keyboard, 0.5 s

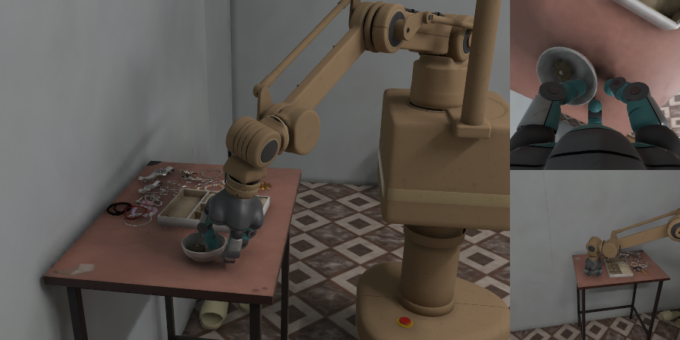R -57 521 922, -24 97 8, 91 25 -32, 30, tips 0 -25 119, 22 13 119, -22 13 119. Camera 1290, 0 37 93, 100 1 0

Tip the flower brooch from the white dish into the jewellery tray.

> x14 thumb 0 7 0 index -7 -5 3 middle 7 -5 3
